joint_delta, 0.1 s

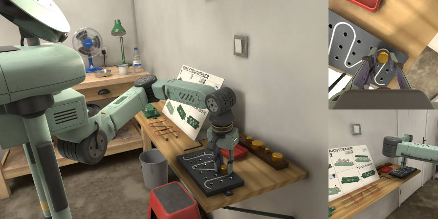R joints -27 101 81 118 84 95 75, 611 -223 46, 14 3 -99, 24 -97 0, 28. Torso joints 569. Base. Camera 32 -711 536, 54 76 -35, 80 -60 -6

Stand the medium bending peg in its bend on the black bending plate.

R499498504503505496498490 B500500500
